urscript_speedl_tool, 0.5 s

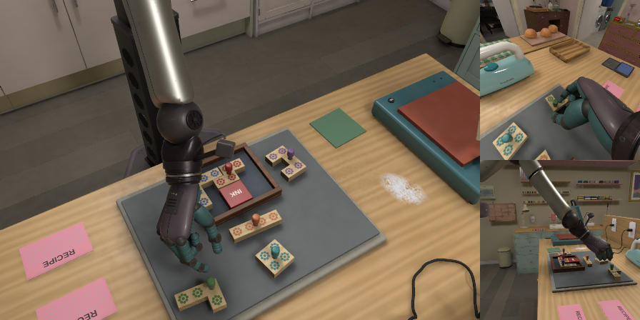R -55 673 347, 45 86 -25, -51 1 -86, 13, tips 15 28 124, 15 67 125, 6 44 74, -10 40 66, -21 40 59. Camera 767, 0 77 64, 100 0 0

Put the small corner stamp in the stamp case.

speedl(in_tool([0.007, 0.029, 0.012, 0.00, 0.01, -0.02]), a=5)
rq_move(222)
set_thumb([0.000, 0.000, 0.000])
set_index([0.000, 0.000, 0.000])
set_middle([0.000, 0.000, 0.000])
set_ring([0.000, 0.000, 0.000])
set_little([0.000, 0.000, 0.000])
